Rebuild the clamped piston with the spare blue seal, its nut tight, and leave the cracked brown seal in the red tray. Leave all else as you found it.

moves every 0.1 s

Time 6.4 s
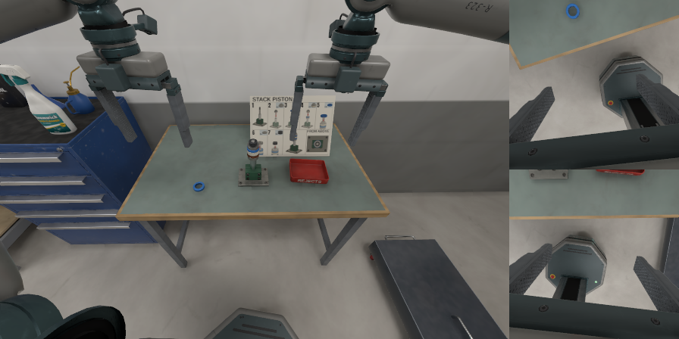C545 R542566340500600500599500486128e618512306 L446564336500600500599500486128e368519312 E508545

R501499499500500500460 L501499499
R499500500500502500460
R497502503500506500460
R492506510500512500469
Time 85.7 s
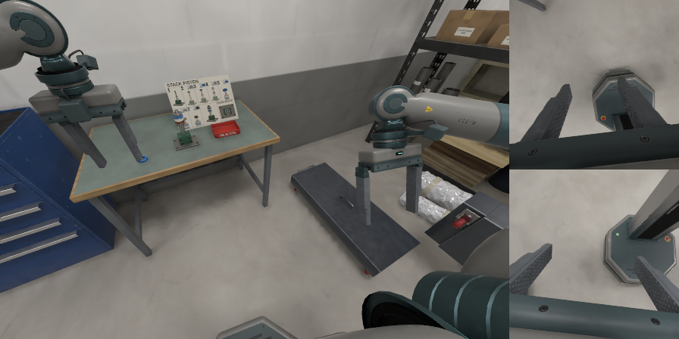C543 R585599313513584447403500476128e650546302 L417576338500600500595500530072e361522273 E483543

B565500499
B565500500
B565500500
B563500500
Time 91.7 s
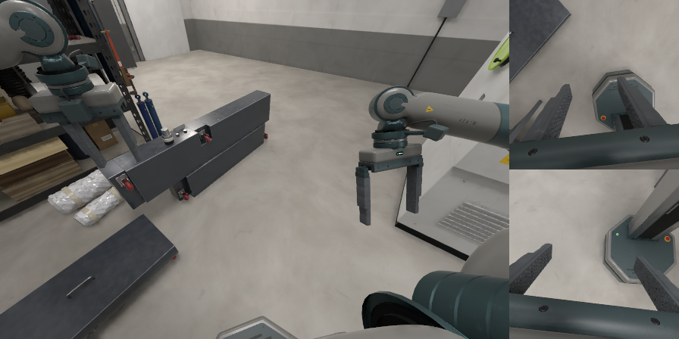C543 R585599312513584447403500476128e647546309 L417576338500600500595500530072e358521272 E483543

B500500425
B500500428
B500500431
B500500435
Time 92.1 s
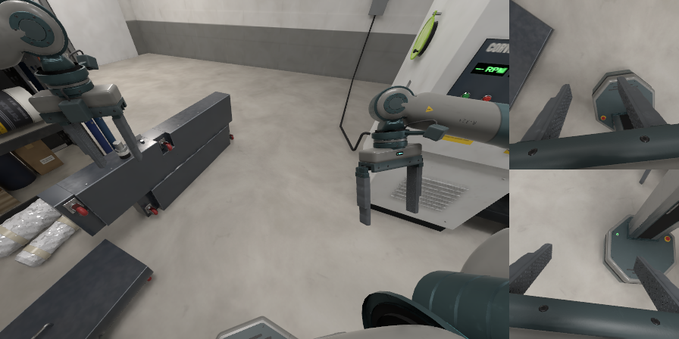C543 R585599312513584447403500476128e647546308 L417576338500600500595500530072e358521272 E483543

B500500439
B500500442
B500500446
B500500449
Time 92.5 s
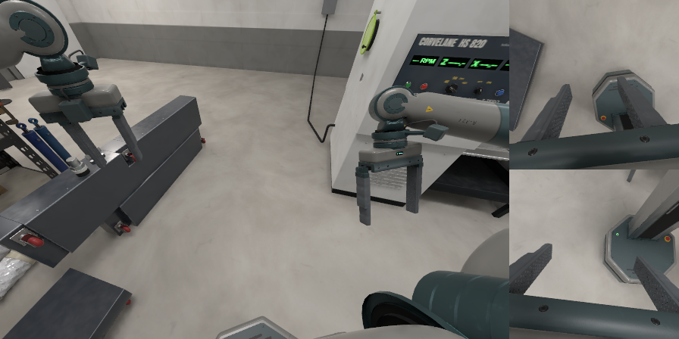C543 R585599312513584447403500476128e648546308 L417576338500600500595500530072e359521273 E483543

B500500454
B500500458
B500500462
B500500466
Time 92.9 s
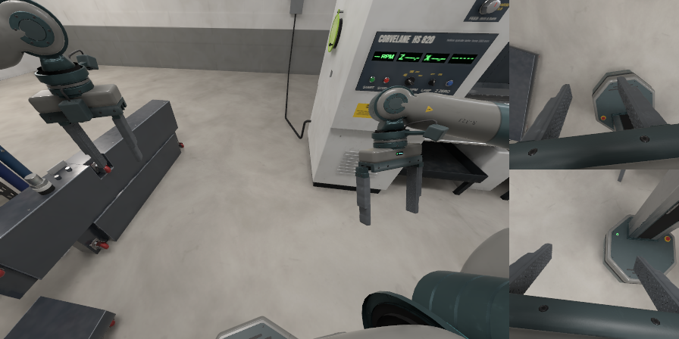C543 R585599312513584447403500476128e648546307 L417576338500600500595500530072e359521274 E483543

B500500471
B500500475
B500500480
B500500485
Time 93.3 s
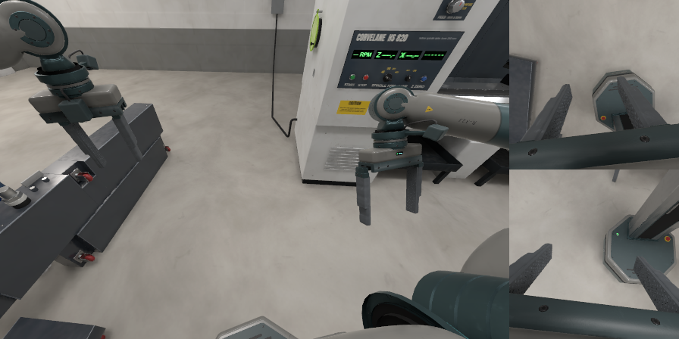C543 R585599313513584447403500476128e649546306 L417576338500600500595500530072e359521275 E483543

B500500489
hold
hold
hold
